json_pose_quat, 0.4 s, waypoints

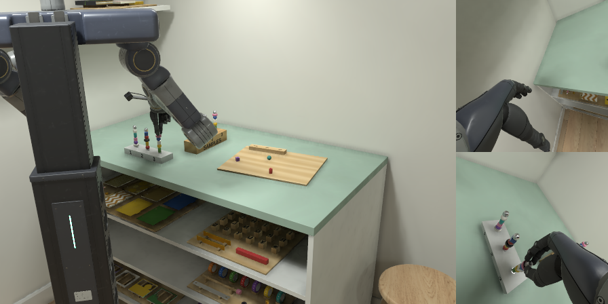R 475 -248 123, 1 1 -100, 99 -17 0, 7, tips 15 34 124, 24 57 125, 6 57 125, -10 43 56, -22 41 51. L 495 182 246, 0 0 -100, -100 0 0, 96, tips 15 12 123, 21 -106 124, 4 -106 125, -13 -107 122, -28 -104 102. Base. Camera -1255 -245 683, 92 -15 -36, -17 -98 -2
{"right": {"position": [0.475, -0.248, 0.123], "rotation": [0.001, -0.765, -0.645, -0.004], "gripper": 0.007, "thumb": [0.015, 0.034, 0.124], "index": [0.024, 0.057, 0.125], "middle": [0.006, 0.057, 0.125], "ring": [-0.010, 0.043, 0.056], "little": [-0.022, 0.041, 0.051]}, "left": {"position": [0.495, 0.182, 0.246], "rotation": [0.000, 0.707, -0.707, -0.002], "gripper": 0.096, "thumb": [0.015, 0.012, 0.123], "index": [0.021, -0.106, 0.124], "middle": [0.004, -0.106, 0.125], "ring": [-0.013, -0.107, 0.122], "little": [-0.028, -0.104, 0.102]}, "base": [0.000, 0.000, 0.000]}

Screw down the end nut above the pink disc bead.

{"right": {"position": [0.474, -0.248, 0.122], "rotation": [-0.003, -0.945, -0.326, -0.002], "gripper": 0.005, "thumb": [0.016, 0.034, 0.124], "index": [0.024, 0.058, 0.125], "middle": [0.006, 0.057, 0.124], "ring": [-0.010, 0.041, 0.057], "little": [-0.021, 0.041, 0.051]}, "left": {"rotation": [0.000, 0.707, -0.707, -0.001]}, "base": [-0.001, -0.001, -0.001]}
